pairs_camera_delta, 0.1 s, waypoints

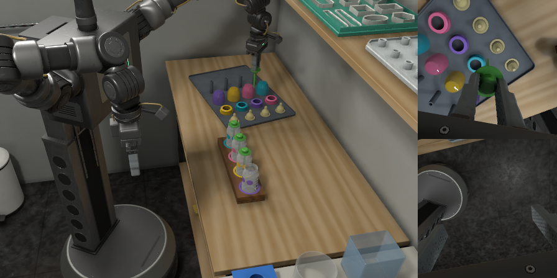R -193 43 1058, 0 79 61, 21 60 -78, 110. L 197 -306 1735, 0 79 61, -50 53 -68, 22. Base. Camera 1855, 1 -80 -61

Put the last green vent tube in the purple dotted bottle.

R: position x=+0 y=+0 z=+0 rotation rx=-0.2 ry=+0.4 rz=+0.5 | L: position x=-10 y=+48 z=-69 rotation rx=-0.8 ry=+0.2 rz=+0.6 grip=-4 | base forward=+0 left=+0 turn_left=+0.0
